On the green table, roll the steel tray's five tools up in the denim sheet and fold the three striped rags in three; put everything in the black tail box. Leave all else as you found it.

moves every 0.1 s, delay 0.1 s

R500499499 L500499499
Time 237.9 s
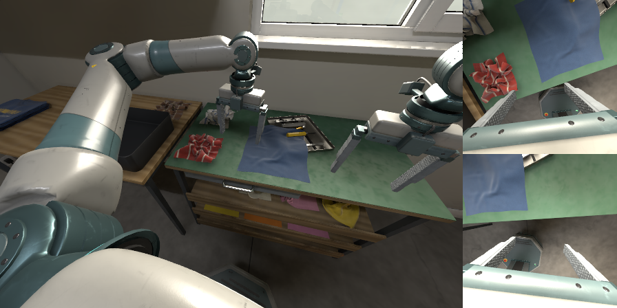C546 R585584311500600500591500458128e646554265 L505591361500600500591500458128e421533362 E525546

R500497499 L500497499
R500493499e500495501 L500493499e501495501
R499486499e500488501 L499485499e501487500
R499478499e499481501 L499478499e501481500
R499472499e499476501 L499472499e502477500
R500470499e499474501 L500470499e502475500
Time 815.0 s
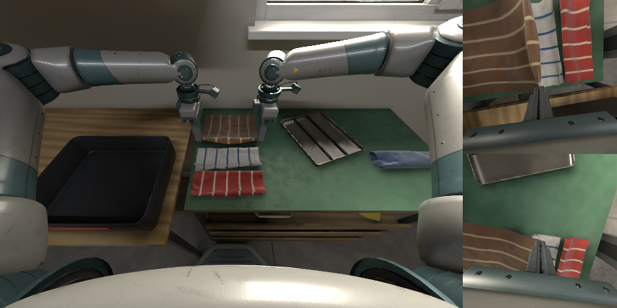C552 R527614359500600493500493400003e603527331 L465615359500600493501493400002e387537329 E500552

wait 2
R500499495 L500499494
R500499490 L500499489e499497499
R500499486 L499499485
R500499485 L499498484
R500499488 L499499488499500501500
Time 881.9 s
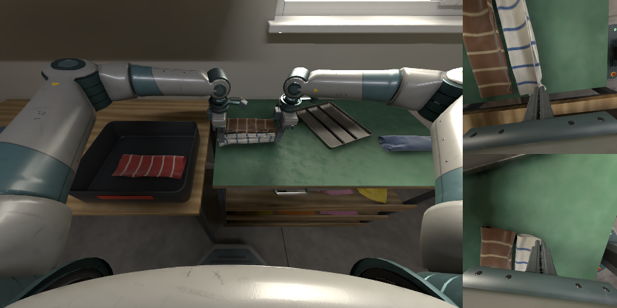C552 R549628371500600503501503400003e620545324 L487628369500600503500503400003e408547338 E500552

R500488499502500499500 L499488500502499500500
R500479499503500500500 L499480500503499500500
R500474498503500500500 L499474500503500500500
R499470497503500500500 L499470499503500500500
R499469497503500499500 L499469498
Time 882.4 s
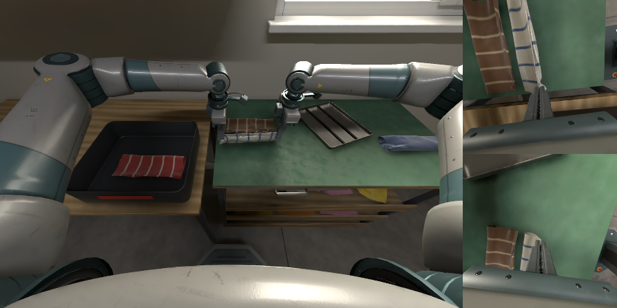C552 R549620370500600507500507400003e621541322 L487620370500600507501507400003e407542337 E500552

R499469496503500499500 L498469497502500500500e500481498
R499470494 L498470495502500500500
R498472493502500500500e502485496 L498473494502500500500
R498476493e501486497 L498476493502500500500
R499481494 L498481494
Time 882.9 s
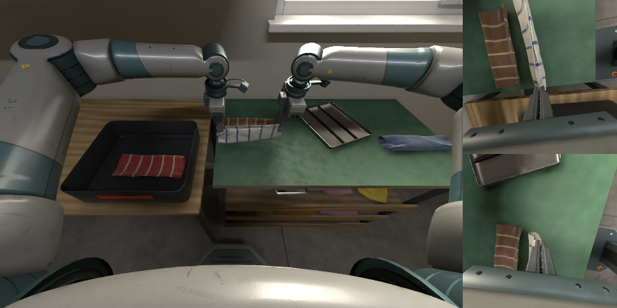C552 R548609369500600510500510401003e622535321 L487609368500600510501510400003e406536336 E500552

R499486495501500500500 L498485495
R499490496 L499491496
hold
hold
hold
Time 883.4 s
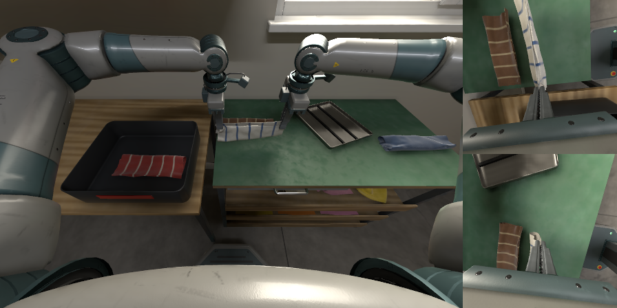C552 R548605367500599511500511401003e623532320 L486605367500599510501510401003e405533336 E500552

hold
hold
L499499499
hold
hold
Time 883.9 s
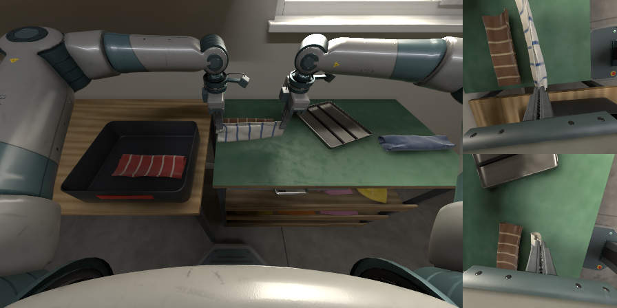C552 R548605367500599511500511401003e623532320 L486605367500599510501510401003e405532336 E500552

hold
hold
hold
R498489494 L498489494501500501500
R496478489501500500500 L496478489502500501500
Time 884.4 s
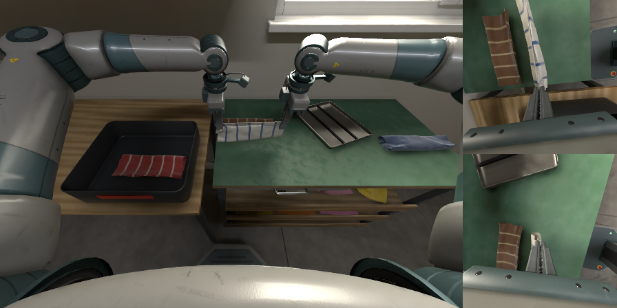C552 R548605367500599511500511401003e623532320 L486605367500599510501510401003e405532336 E500552

R491466482502500500500 L492465483503500500500
R485460477503500500500 L486460478503500500500
R477462474 L478462474503500500500
R469468473 L470468472e470480482
R459475474e471477513 L459475474e461485478
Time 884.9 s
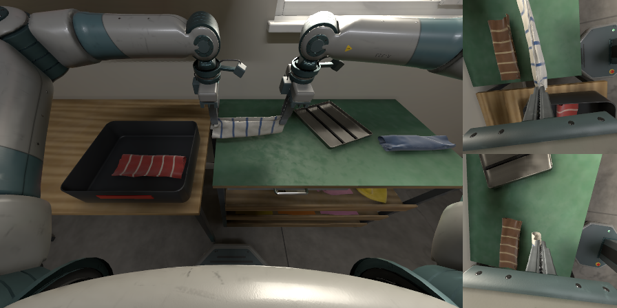C552 R543592360500599514500514401003e622526319 L481592360500599515501515401003e400525332 E500552

R451480477 L451481476
R447487482 L447487483
R445492489 L445492489
R445496495 L445495494
R445497498 L445497497
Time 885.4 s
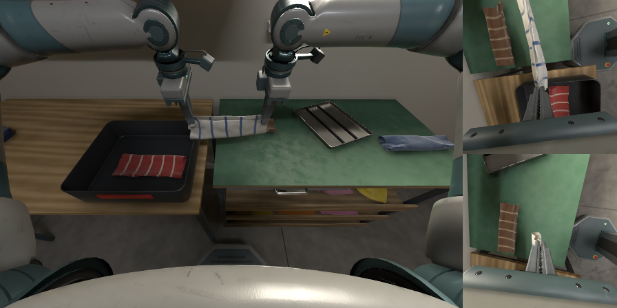C552 R521585353500599514500514401003e604517327 L460585352500599515501515401003e378522320 E500552

R444498498e446493520 L444498498e457508468
R443498498 L443498499
R443498498 L442498499
R443499499 L443498498
R443499499 L443499498
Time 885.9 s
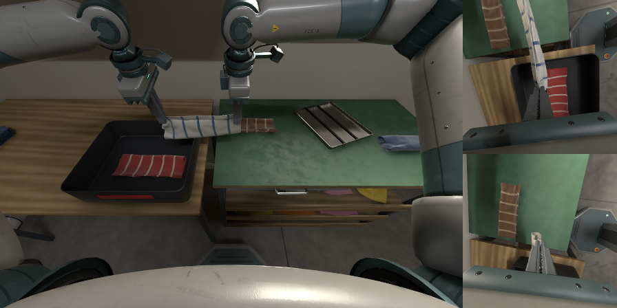C552 R498585352500599513500513401003e582514335 L436585352500599515501515401003e361527305 E500552

R443499499 L443499499
R442499499 L442499499e469510461
R441500499 L440499499
R437501500 L437500499
R434502500e432503499 L434501500
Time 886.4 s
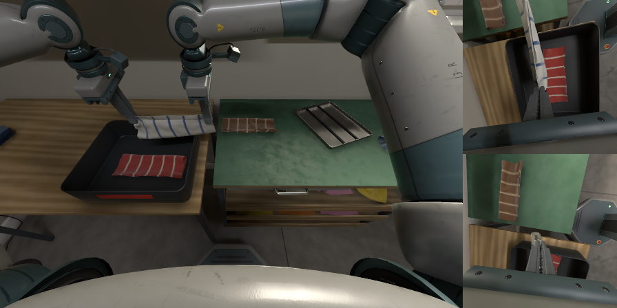C552 R476585352501599513500513401003e563514337 L415585352500599514500514401003e350530292 E500552

R433504501 L434503500
R437505501 L437504501
R447507502 L447506501
R460510502 L459509501
R474518502 L474517501
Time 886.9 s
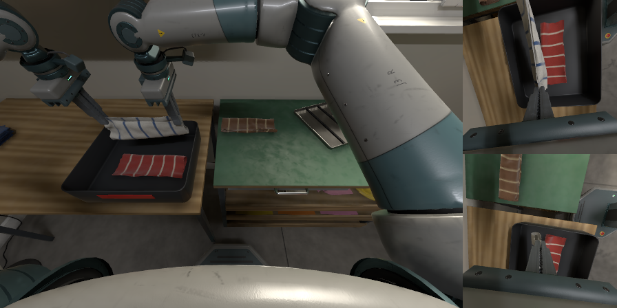C552 R450588353501599513500513401003e534517335 L388587352500599514500514401003e341538275 E500552

R486527502 L485527502
R494537502 L493537502
R497541502 L497542502
R499539501 L498538501
R500531500 L499531500e500507500
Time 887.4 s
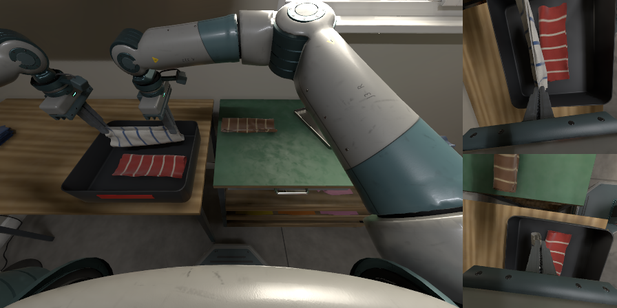C552 R445602354500599513500513401003e530526336 L384602353500599514501514401003e339543272 E500552

R501520500 L500519500
hold
hold
hold
L501499499
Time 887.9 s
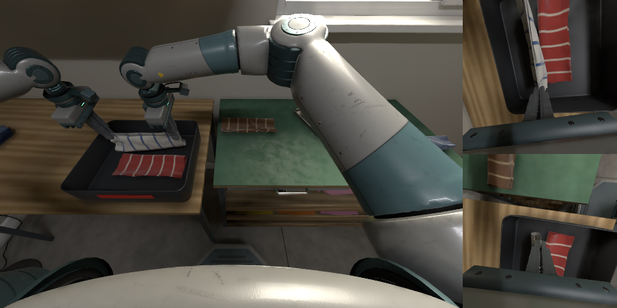C552 R445607354500599514500514401003e529529337 L384606354500599515501515401003e339543272 E500552

hold
hold
hold
R503499498 L503498499
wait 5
R501503497501500499500 L501504497
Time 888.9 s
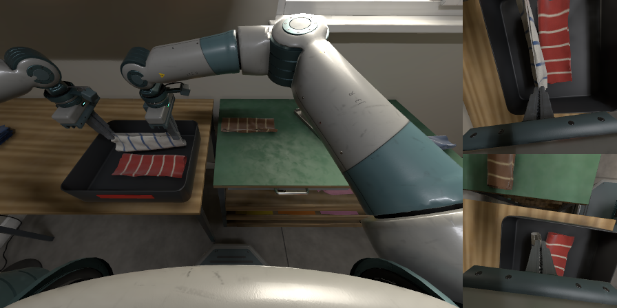C552 R446607354500599514500514401003e530528337 L384606354500599515500515401003e339543272 E500552

R501507495 L501509495501500500500
R500511491502499500500 L500513491502500500500
R500512487503499500500 L500514487
R501511483504500500500 L501512483503500500500
R502509479505500500500 L501510479504500500500
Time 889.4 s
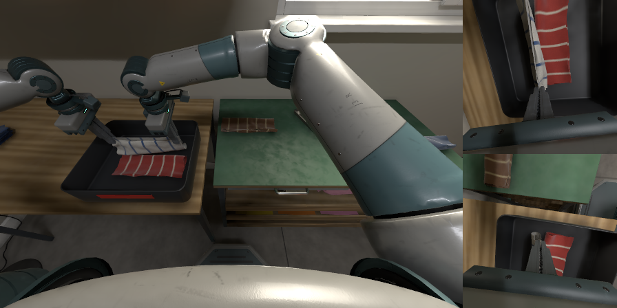C552 R445611351501599517501517401003e529529337 L384611350500599517501517401003e337545268 E500552

R501508477505500500500 L502509476505500500500
R501508476504500500500 L501508476505500500500
R501509476504500500500 L501509476505500500500
R501511477505500500500 L501509478505500499500
R501512478505500500500 L501511478505500500500
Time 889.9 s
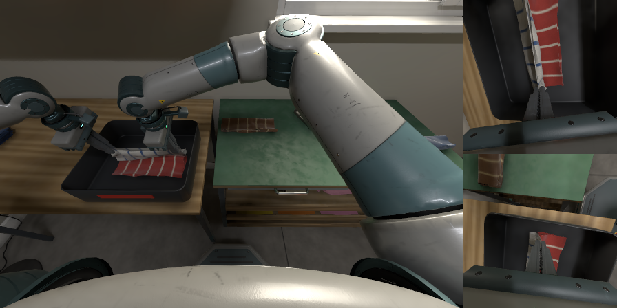C552 R445615343500597522501522403003e528529337 L384615342500597523501523403003e335547259 E500552

R501513479505500500500 L501512479505500500500
R501514481505500500500 L501515480505500500500
R502517482505500500500 L501516482504500500500
R501518484504500500500 L501518484504500500500
R501519485504500500500e488506497 L501519485504500500500
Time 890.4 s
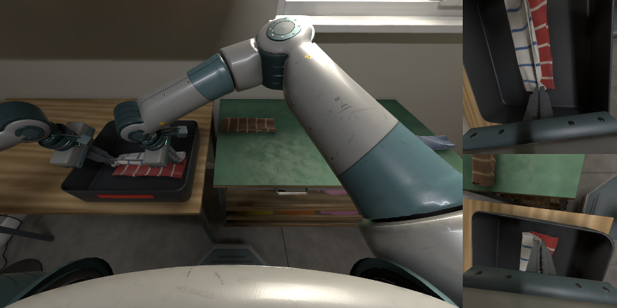C552 R446621335501596529501529404003e524529336 L384621335500596529501529404003e333550249 E500552

R501518487504500500500e488506497 L501518487504500500500
R501516489e489506497 L501516489504500500500
R501513491503500500500 L501513491
R501510494 L501509494
L501505497501500500500
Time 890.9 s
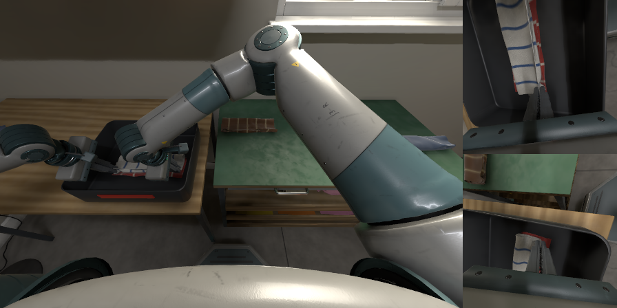C552 R446629330500594534501534406003e519532334 L384629330500594534501534406003e333551242 E500552

hold
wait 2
R501499499
hold
R501499498500500500510 L501498498500500500510
R501498497500500501508 L501497497500500500508
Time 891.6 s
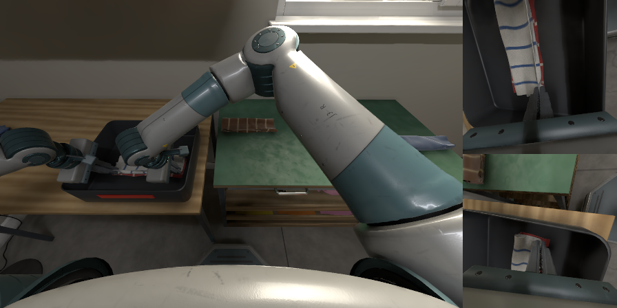C552 R446630330500594534501534406003e519533334 L384630330500594534501534406003e332551241 E500552

R501497496500500501516 L501496496499500500509
R501496495499499501500 L501495495
R501496495 L501496495
hold
hold
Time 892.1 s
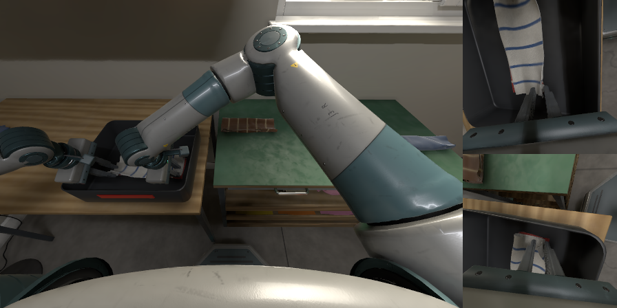C552 R446629329499594533501533406022e519532334 L384629329500594533501533406022e332551241 E500552

hold
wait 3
R501495491495501500506 L501495491495500500506
R500489483490501500513 L501489483490500500513
R500476478485501500500 L500475479485500501500
R501463480484501500503 L501461480484500501504
